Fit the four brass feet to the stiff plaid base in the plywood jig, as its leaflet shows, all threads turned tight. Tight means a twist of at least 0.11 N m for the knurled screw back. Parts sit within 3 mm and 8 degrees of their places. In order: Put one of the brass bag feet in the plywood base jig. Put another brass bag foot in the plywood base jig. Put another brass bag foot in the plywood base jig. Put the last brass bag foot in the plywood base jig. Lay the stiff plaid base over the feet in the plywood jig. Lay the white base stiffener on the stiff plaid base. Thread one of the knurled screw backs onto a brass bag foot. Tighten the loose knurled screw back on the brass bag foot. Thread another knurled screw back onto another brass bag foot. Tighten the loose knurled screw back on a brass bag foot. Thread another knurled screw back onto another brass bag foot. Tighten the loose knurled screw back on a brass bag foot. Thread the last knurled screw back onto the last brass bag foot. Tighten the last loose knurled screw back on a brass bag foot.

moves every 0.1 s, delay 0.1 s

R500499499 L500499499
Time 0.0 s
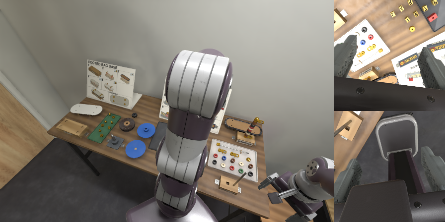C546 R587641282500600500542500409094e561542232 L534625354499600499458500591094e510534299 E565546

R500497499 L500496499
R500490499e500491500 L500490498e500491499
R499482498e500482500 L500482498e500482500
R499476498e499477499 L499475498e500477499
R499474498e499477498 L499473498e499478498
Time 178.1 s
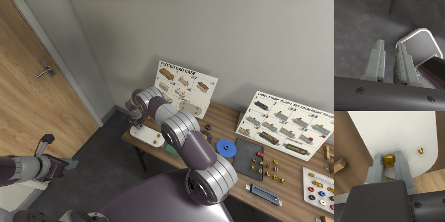C552 R454709378500600500437500422019e483602339 L405650300514591538594500466018e425538255 E477553

hold
R500499499500476500510
R500499499500454500500
R501499499500445501500
R501499499499445501500
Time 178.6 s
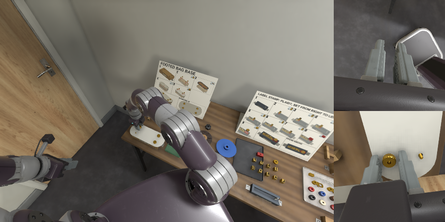C552 R454709378500600501476501403029e483602339 L405650300514591538594500466018e426538255 E477553

R501499499499445500500
R501499499500445500500
R501499500500445501500
R501499500500446500500
R501499499500446500500
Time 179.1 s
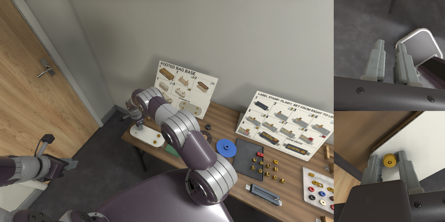C552 R454709378499600500571500430029e483602339 L405650300514591538594500466018e426538255 E477553

R501499499499445500500
R502499499499445500500
R501499499500445500500
R501499500500445501500
R501499500500446500500
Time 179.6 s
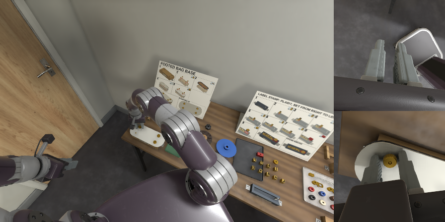C552 R454709378500600500597500525029e483602339 L405650300514591538594500466018e426538255 E477553

R501499499500446500500
R501499499500445500500
R501499499500445500500
R501499499500445500500
R501499500500445500500
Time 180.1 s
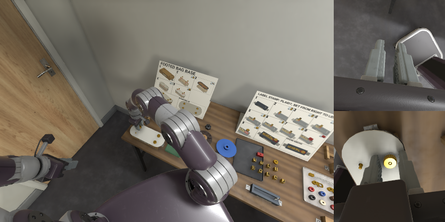C552 R454709378500600500529500596029e483602339 L405650300514591538594500466018e426538255 E477553

R501499500500446500500
R501499499499446500500
R501499499500445500500
R501499500500445500500
R501499500500445500500
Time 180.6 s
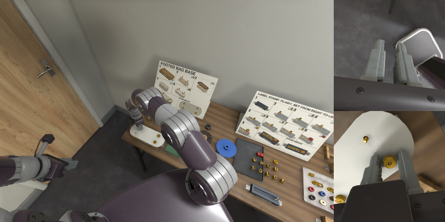C552 R454709378501600500433500574029e483602339 L405650300514591538594500466018e426538255 E477553

R501499499500445501500
R501499499500449501500
R501499499500468500500
hold
hold
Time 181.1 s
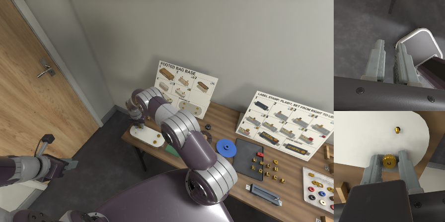C552 R454709378500600500400500503029e483602338 L405650300514591538594500466018e425538255 E477553

R501499500
R501499500500504500471
R501499499500523500500
R501499499500543500500
R501499499500553500500
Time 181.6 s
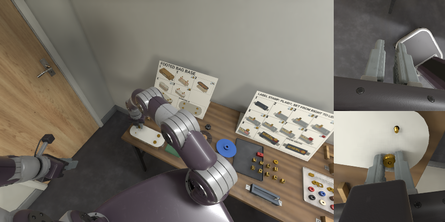C552 R454709378500600500404500526019e483602339 L405650300514591538594500466018e425538255 E477553

R501499499500555500500
R501499499500555500500
R501499499500555500500
R501499499500555499500
R501499499500555499500
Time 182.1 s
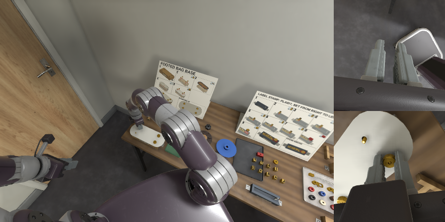C552 R455709378500600500473500596019e483602339 L405650300514591538594500466018e425538255 E477553

R501499499500555500500
R501499499500555501500
R501499499500554500500
R501499499500553500500
R501499499500547500500
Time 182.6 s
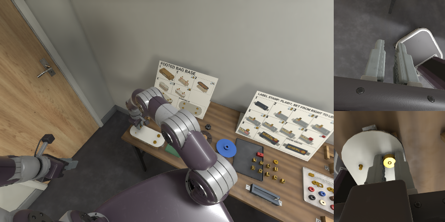C552 R455709378501600500568500573019e483602339 L405650300514591538594500466018e426538255 E477553

R501499499500539501500
R501499499500535501500
R501499499500535500500
R500499499500535500500
R500499499500534500500
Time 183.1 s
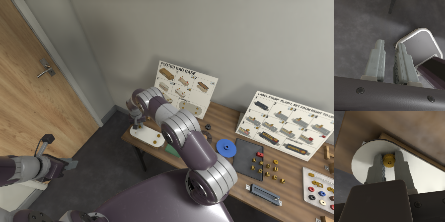C552 R455709378500600500600500510019e484602339 L405650300514591538594500466018e425538255 E477553

R500499499500526500500
R501499499500497500500
hold
hold
hold
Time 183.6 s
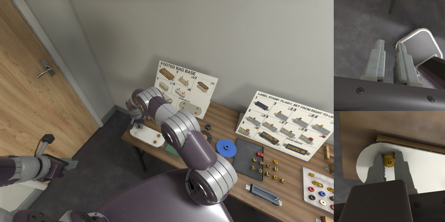C552 R455709378500600499600500493019e484602339 L405650300514591538594500466018e426538255 E477553

hold
R501499500500509500500
R501499500500516500500
R501499499500512500500
hold
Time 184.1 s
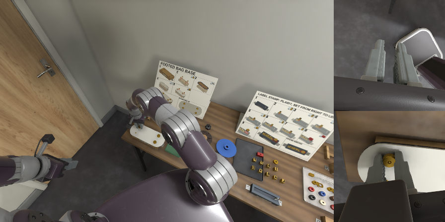C552 R455709378500600499598500479019e484602339 L405650300514591538594500466018e425538255 E477553

hold
R501499499500501500511
hold
hold
hold
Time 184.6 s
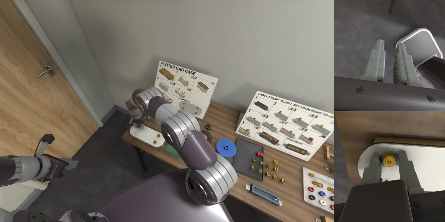C552 R455709378500600499597500478030e484602339 L405650300514591538594500466018e426538255 E477553

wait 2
R501497500
R504490500
R511483500
R528485501500501500500
R543490502500502500500
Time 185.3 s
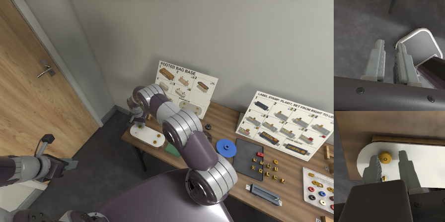C552 R460704378500600500597500477030e487595339 L405650300514591538594500466018e426538255 E477553

R551496503500503500500
R552498503
R552499503500502500500
R552499503500503499500
R552500503500502499500
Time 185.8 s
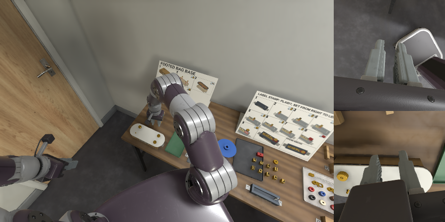C552 R487703380499600500596501472030e502588344 L405650300514591538594500466018e425538255 E477553

R552500503500502499500
R552499503500502499500
R552499503500502499500
R551500503500502500500
R551501503500502500500
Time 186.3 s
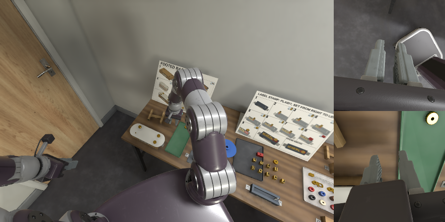C552 R515703382499600500595501469030e520585347 L405650300514591538594500466018e425538255 E477553

R547507502500502499500
R539514502500502499500
R523517501
R508517500500501499500
R501510500
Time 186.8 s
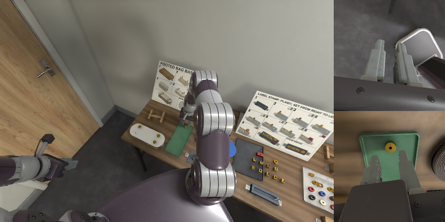C552 R531710383499600500594501466030e530592350 L405650300514591538594500466018e425538255 E477553

R500503499
hold
hold
R500505499
R500512500
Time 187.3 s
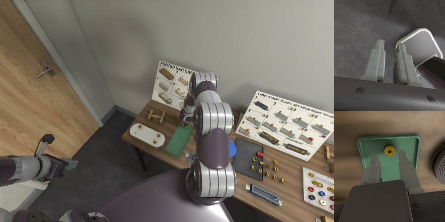C552 R531712383500600500594500466030e530593350 L405650300514591538594500466018e425538255 E477553

R501516500
R501516499501500500500
R500511499
R500506499
hold
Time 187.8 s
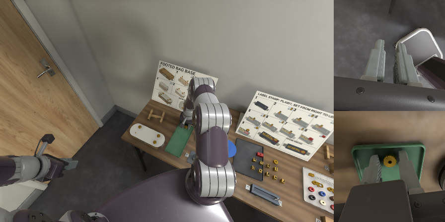C553 R531719383500600500594500466030e530600351 L405650300514591538594500466018e425538255 E477553

hold
hold
hold
R500499499500500500484
hold
hold
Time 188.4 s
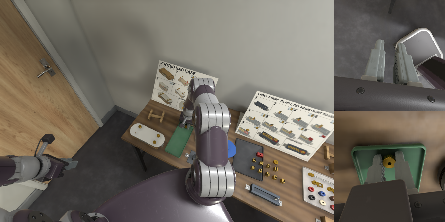C552 R531719383500600500594500466020e530600351 L405650300514591538594500466018e425538255 E477553

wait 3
R500497499
R500488499500496500500
R499477499500490500500
R495468498500475500500
R488464496500461500500
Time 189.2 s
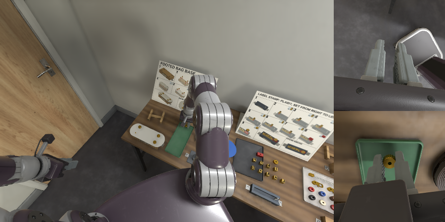C553 R530711383500600501599500484020e529592349 L405650300514592538594500466018e425538255 E477553

R476473493499454500500
R465486490499453500500
R459495489500453500500
R458498489500453500500
R458499489499453501500
